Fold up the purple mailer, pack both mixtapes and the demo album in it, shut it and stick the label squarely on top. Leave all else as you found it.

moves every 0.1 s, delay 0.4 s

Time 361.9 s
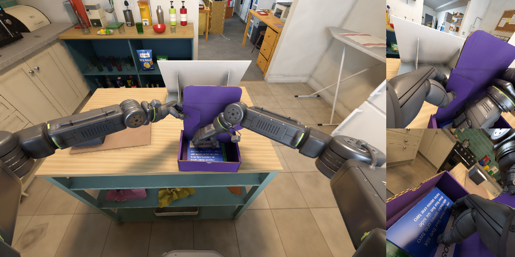C547 R513628344500600500400500500052t512506605i518571605m503570605r489570602l477572592e592578297 L496598357584553491489501401000t513464601i516451604m503451605r490451602l477452592e399568290 E500547

Rt501503500 Lt501488496i501512496m501509496l500501500
Li499510496r500501500l500502500
Rt501502500 Lt501488496m500508497
R501500499500500500500t501501500 L502500499t501489496i499508497m500507497
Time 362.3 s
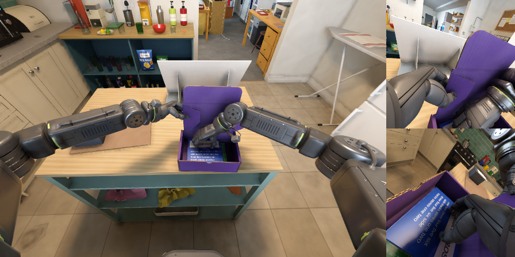C547 R513628344499600500400499500046t512511604i518570605m503570605r489570602l477572592e592578297 L496598357584553491489500401001t513465602i517451604m503452604r490452602l477452592e399568290 E500547

hold
Rt501500500
Rt500498500 Lt501488496i500510496m500508496l500501500
Rt500497500
Lt501490497i500508497m500507497
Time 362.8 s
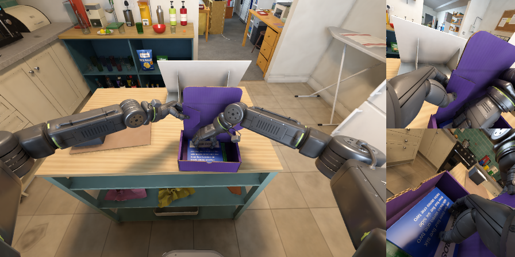C547 R513628344499600500400499500045t512512604i518570605m503570605r489570602l477572592e592578297 L496598357584553491489500401001t512466602i517452604m503452605r490452602l477454592e399568290 E500547

R502503499 Lt501495498i500505498m501506497
R504506498m500502500 L503500498t500497499i500503499m501505498r500499500
R504507498 Lt500499500i500502499m501504498
Lt500500501i500501500m500503499
Li499500500
Lt501500500m500502500
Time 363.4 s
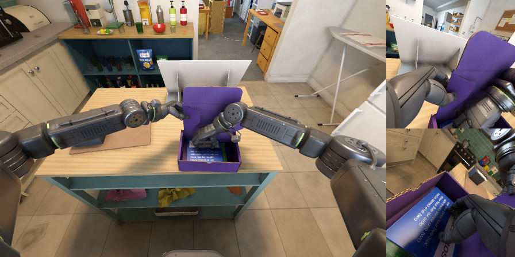C547 R513627343499600500400499499048t513510604i518570605m503570606r489570602l477572592e592578297 L496598357584553491489500401001t513466603i518452605m503452605r490452602l477455592e399568290 E500547

Rt500498501m500500501 Li500499500
Rm500499501 Lt501500499m500501499
Lm500501500
Lt501500500
